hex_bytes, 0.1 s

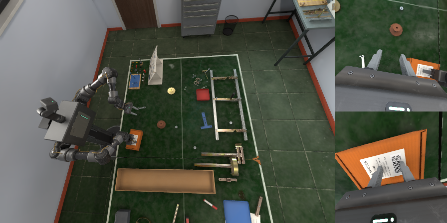R -542 1507 262, 0 100 0, -18 0 -98, 47. L -466 1317 533, 57 82 -10, -16 0 -99, 50. Base. Camera 1584, -10 93 37, 99 10 0

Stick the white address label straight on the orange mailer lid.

8008008008008008009228008008008008008008CA800800800
